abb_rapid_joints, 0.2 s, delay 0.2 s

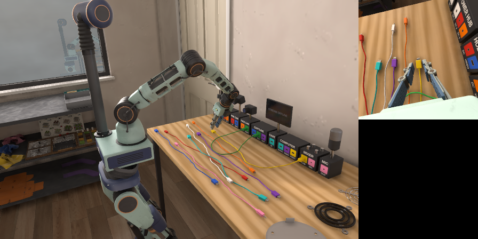R joints 25 54 37 87 1 49 -97, 577 130 55, -6 50 -86, 99 11 0, 29. Torso joints 386. Base. Camera -215 -1141 685, 37 85 -36, 90 -42 -6
MoveAbsJ [25.2,54.0,37.0,87.0,1.2,49.1,-97.4], vmax, fine, tool0;
g_MoveTo 28.9;
Set_torso [386.4];
Set_base [0.0,0.0,0.0];

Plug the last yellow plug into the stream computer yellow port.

MoveAbsJ [25.3,54.3,36.2,90.0,2.2,43.6,-95.0], vmax, fine, tool0;
